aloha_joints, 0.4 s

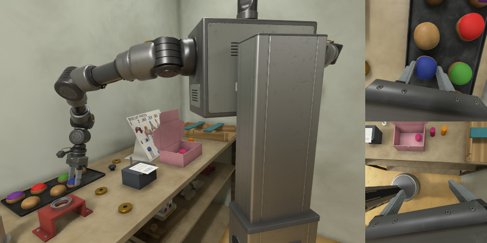R joints 102 60 -83 131 -74 12 102, 444 -259 368, 18 38 -91, 91 -43 0, 110. L joints 73 66 -122 68 -55 0 -130, 347 686 22, -18 19 -96, 73 68 0, 52. Torso joints 865. Base. Camera -550 334 440, 97 -18 -18, -19 -98 -3
[1.269, 1.150, -2.130, 1.179, -0.951, 0.001, -2.266, 0.47, 1.781, 1.042, -1.444, 2.286, -1.295, 0.216, 1.777, 1.00, 0.865, 0.000, 0.000, 0.000]

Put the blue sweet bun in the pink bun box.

[1.439, 1.245, -2.099, 1.364, -1.135, -0.079, -2.260, 0.47, 1.781, 1.044, -1.444, 2.286, -1.294, 0.217, 1.776, 1.00, 0.865, 0.000, 0.000, 0.000]
